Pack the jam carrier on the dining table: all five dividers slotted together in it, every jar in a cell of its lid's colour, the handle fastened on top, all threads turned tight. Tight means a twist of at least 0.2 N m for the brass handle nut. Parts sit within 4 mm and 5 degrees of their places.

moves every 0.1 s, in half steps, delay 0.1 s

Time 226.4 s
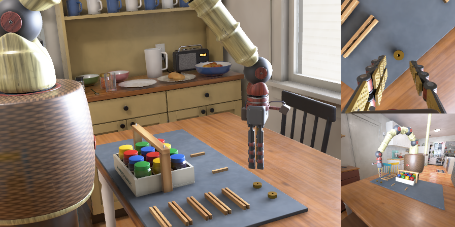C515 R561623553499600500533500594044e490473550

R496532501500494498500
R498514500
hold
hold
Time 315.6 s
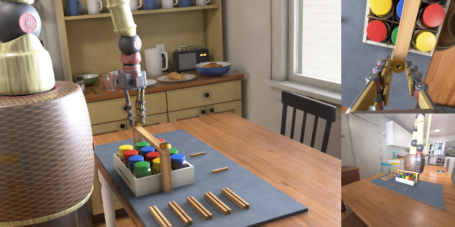C515 R462603624499600500419499442025e438435596

hold
R498496498500502500515
hold
hold
hold
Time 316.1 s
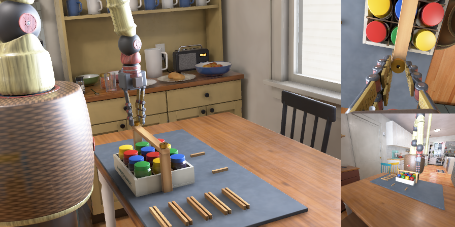C515 R462603624499600500418499443025e438435596

R498498498
hold
R498494498
R498478498
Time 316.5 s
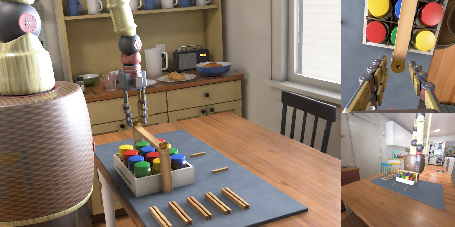C515 R462603624499600500417499444040e438435596

R498456498500500498520
R498430498
R497414495
R498420498
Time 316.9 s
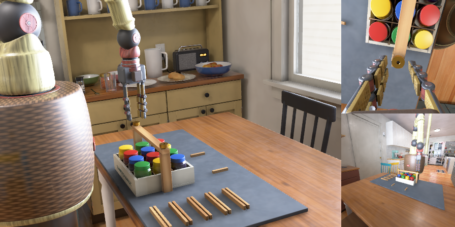C515 R462595624500600500417500444040e434429592

R498436498
R500456498
R500472500
R498486498
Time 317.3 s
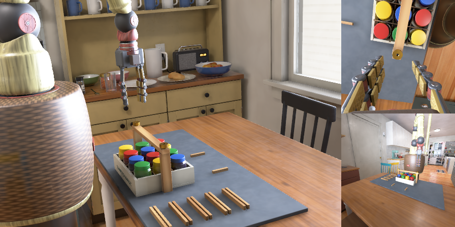C515 R462581624500600500417500444058e428421585

hold
hold
R498496498
R501496496500500500484
R505496481
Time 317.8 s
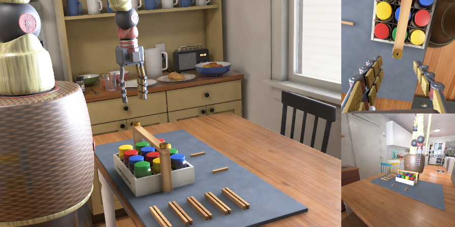C515 R462580624500600500417500444060e427420584

R513498458
R527498428
R537498403
R541496391
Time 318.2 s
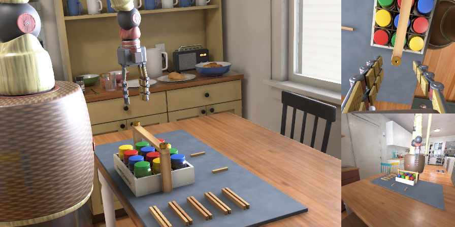C515 R465580616499600500418499443056e429419580

R542496388
R544496388
R542498388
R542500388
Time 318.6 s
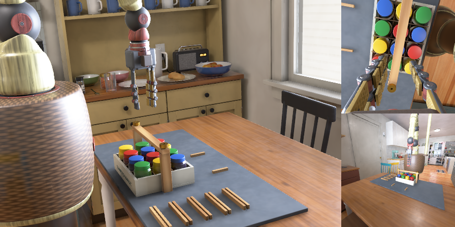C515 R474580594499600501417500444044e433417569

R542502388
R544510390498500498500
R541524395
R533542416
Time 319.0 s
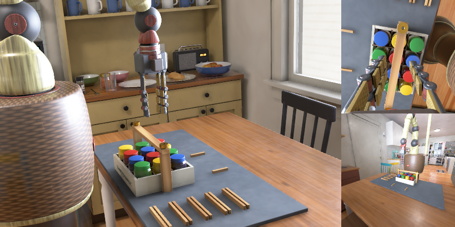C515 R484581571499600501417500444044e439418558

R522550443
R511544470
R502530488
R498514498
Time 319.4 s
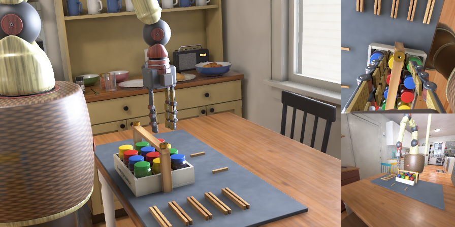C515 R489591558499600501417500444044e449425552

R496502499
hold
hold
R499508496
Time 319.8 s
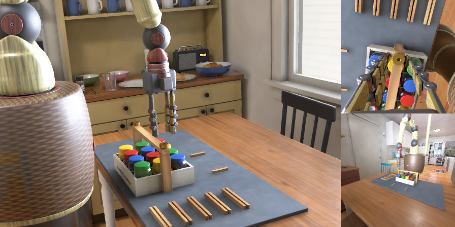C515 R489593558500600500417500444044e450426553

R499522496
R497536495
R497540495
R496532497
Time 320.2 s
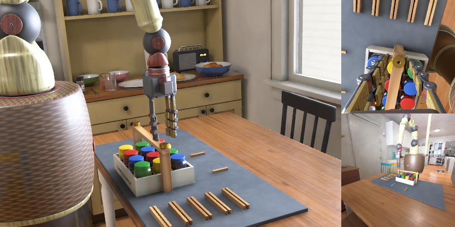C515 R489597558500600500417500444044e453429553

R498518498
R496506499
R498500498
hold
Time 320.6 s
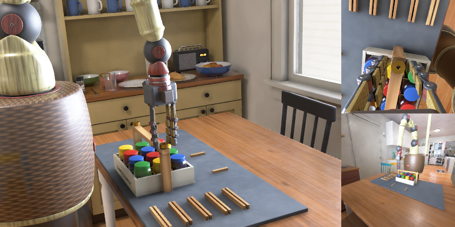C515 R489602558500600500417500444044e457433553

R498498498502500500469
hold
hold
hold
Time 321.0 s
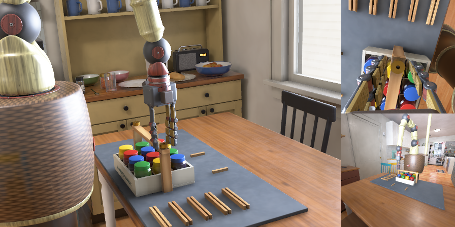C515 R489602557500600501417500444044e457433553

hold
hold
hold
R498498498
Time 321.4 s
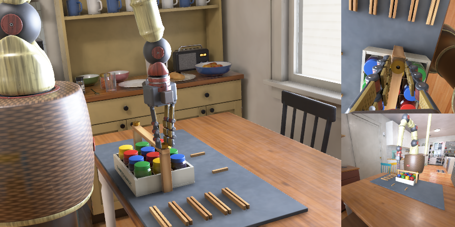C515 R489602558500600501417500444025e457433553

hold
hold
hold
hold
R498498498500512500500
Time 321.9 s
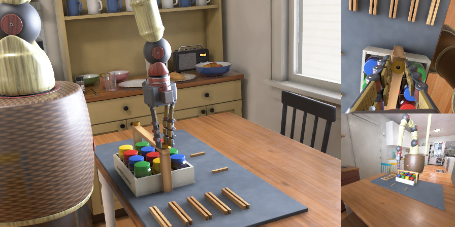C515 R489602558500600501418500443024e457433553

R498498498500522500500
R498498498500530500500
R498498500500530498500
R498498500500530498500
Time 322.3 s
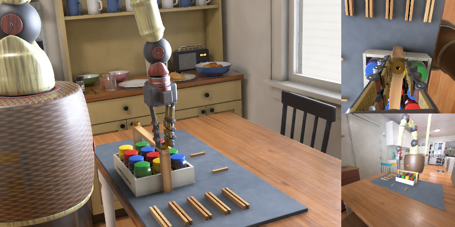C515 R489602557500600501411500454024e457433553

R500498500500526500500
R500498500500518500500
hold
hold
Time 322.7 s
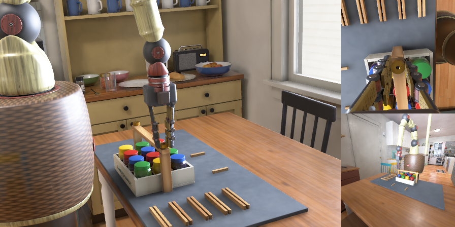C515 R489603557500600500405500469024e457433553

hold
R500498500500510500500
R500498500500520500500
R500498498500526500500
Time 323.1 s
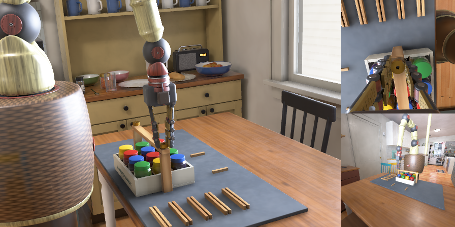C515 R489603557500600500404500472024e458433553

R500498498500524498500
R500498498500516498500
hold
hold
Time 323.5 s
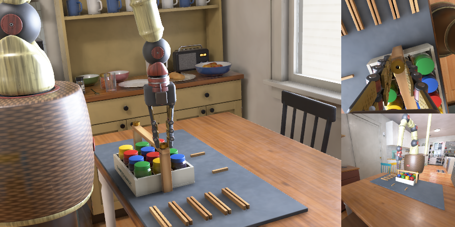C515 R489603558500600500401500486024e458433553

R500496498500510500500
R500496498500520500500
R500496498500524500500
R500496498500524498500
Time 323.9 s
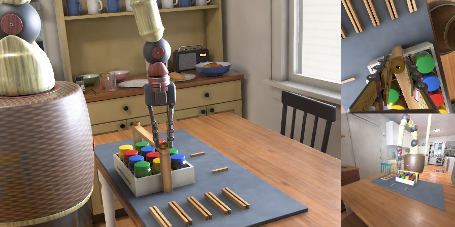C515 R489603558500600500400500493024e458433554

R499496496500516498500
hold
R499496496500502500500
hold
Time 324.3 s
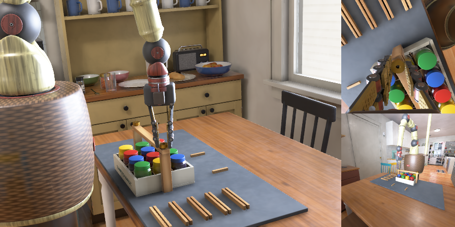C515 R489603558501600500400501504024e458433553

R499496496500502500500
R499496496500506500500
R499496496500510500500
R499496496500512500500
R499496496500512500500
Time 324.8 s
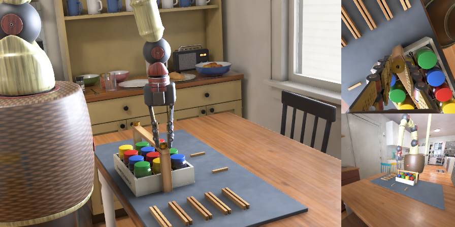C515 R489603558500600500400500508024e458433553

R499496496500514500500
R498498498500500500500
hold
hold
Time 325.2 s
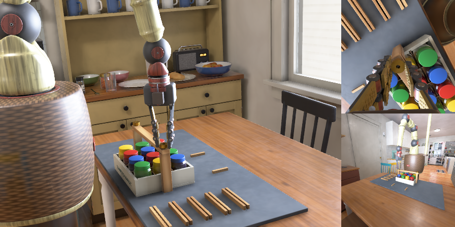C515 R489603558500600501401500513024e458433553

hold
hold
R498498498500512500500
R498498498500526500500
R498498498500534500500
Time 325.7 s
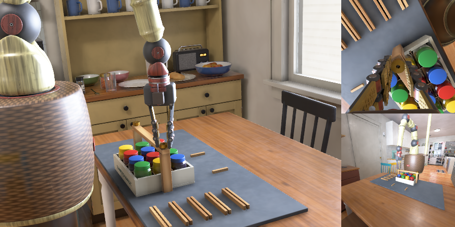C515 R489603558500600501401500514024e458433553

R498498498500538500500
R498496498500538500500
R496496497500534500500
R496496497500522500500
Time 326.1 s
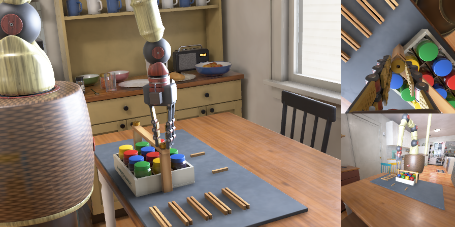C515 R489603558500600500407500537026e458433553

hold
hold
hold
hold
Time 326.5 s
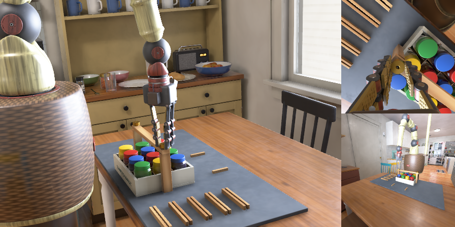C515 R489603558500600500411500546024e458433553

R500496500
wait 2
R500496500500504500500
R500496500500506500500
R500496500500506500500
R500496500502508498500
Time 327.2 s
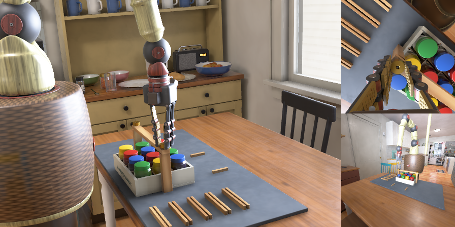C515 R489603558500600500412500547024e458433554

R500496500502508498500
R500496500500508498500
hold
hold
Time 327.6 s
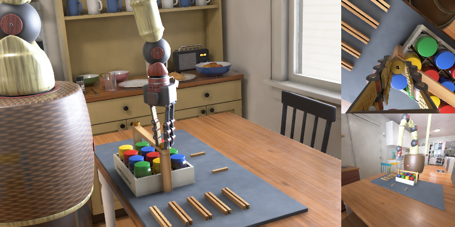C515 R489603558500600500414500551024e458433554

hold
R500496500502502500500
R500496500502504500500
R500496500500504500500
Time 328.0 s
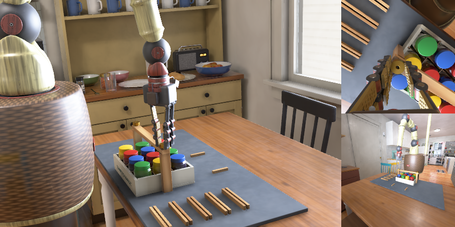C515 R489603558500600501415500552024e458433554

R500496500500506500500
hold
R500496500500506498500
hold
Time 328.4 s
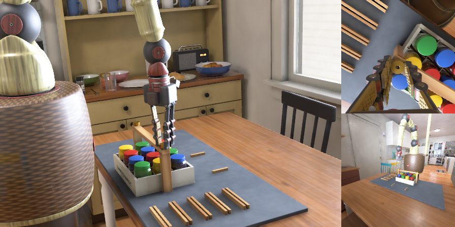C515 R489603558500600500416500554024e458433554

R500496500500506500500
hold
R500496500500504500500
R500496500502506498500
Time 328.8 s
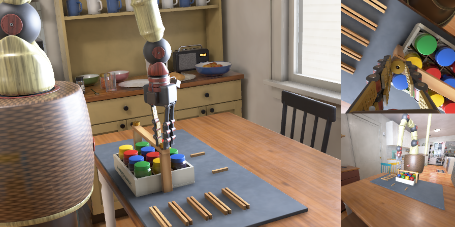C515 R489603558500600500418500557024e458433554

hold
R500496500500506498500
hold
R500496500500504500500
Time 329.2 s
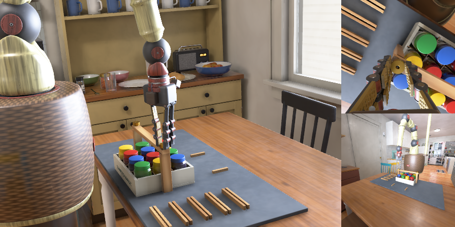C515 R489603558500600500420500559024e458433554

R500496500500504500500
R500496500500506500500
hold
R498496500502506498500
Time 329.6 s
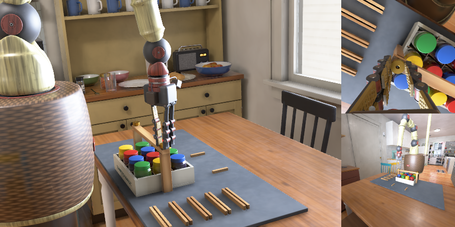C515 R489603558500600500421500561024e458433554

hold
R498496500500504500500
hold
hold
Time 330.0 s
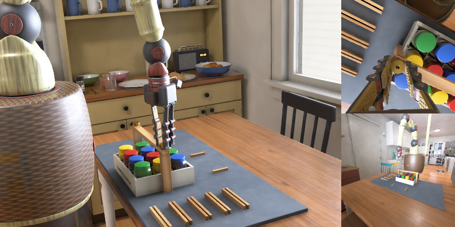C515 R489603558500600500422500563024e458433554

hold
R498496500500500500500
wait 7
R498498500500500500516
hold
hold
hold
hold
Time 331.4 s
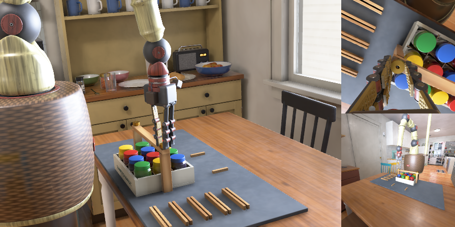C515 R489603558500600500423500563024e458433554

hold
hold
hold
R498492498
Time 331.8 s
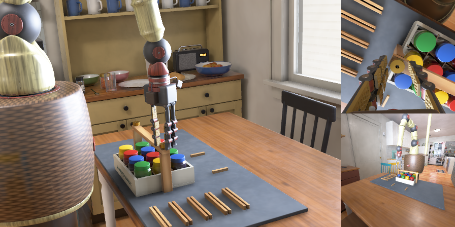C515 R489603558500600500423500563040e458433554

R498474498
R498454498502500498520
R498428498
R496416497
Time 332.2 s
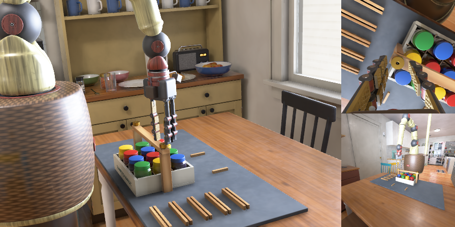C515 R489597558501600501423500563040e455429553

R498420498
R498438498
R500458498
R500474498
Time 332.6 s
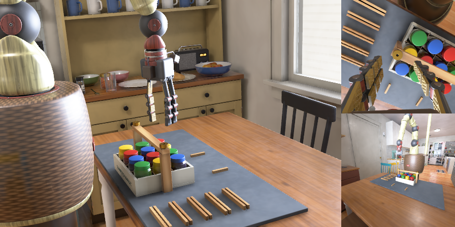C515 R488582558501600501423500563060e443419551

R498488500
R498494500
hold
hold
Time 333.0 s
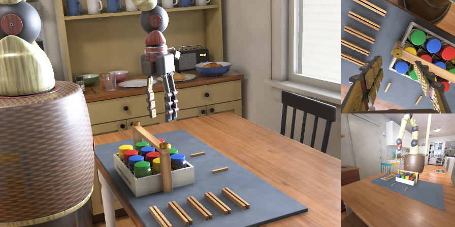C515 R489580558501600501423500563060e441417551

hold
hold
R499498496
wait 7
R496498497
hold
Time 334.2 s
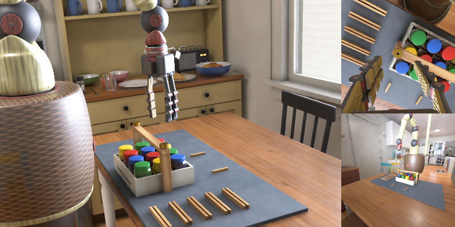C515 R489580558501600501423500563060e441417551

hold
hold
hold
hold
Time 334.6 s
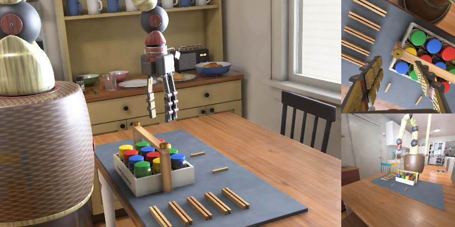C515 R489580558501600501423500563060e441417551

hold
hold
hold
hold
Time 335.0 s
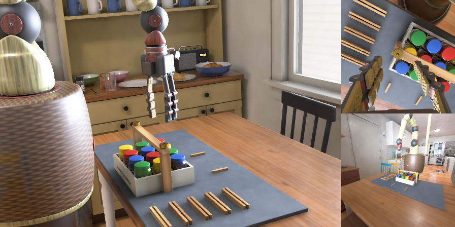C515 R489580558501600501423500563060e441417551

done
